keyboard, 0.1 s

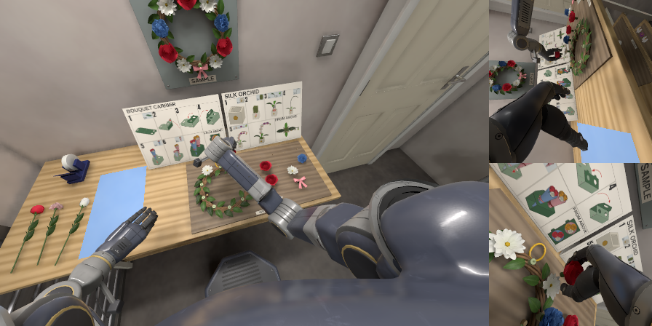R -61 601 462, 36 93 13, -33 0 94, 28, tips 15 23 124, 24 67 126, 6 65 125, -10 41 63, -21 40 57. L -356 575 134, -40 73 56, -75 9 -66, 96, tips 15 12 123, 21 -106 124, 4 -106 125, -13 -107 122, -28 -104 102. Base. Head -15 55. Camera 709, 0 82 57, 100 0 0

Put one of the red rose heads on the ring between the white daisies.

R> a14 f6 s5 x1
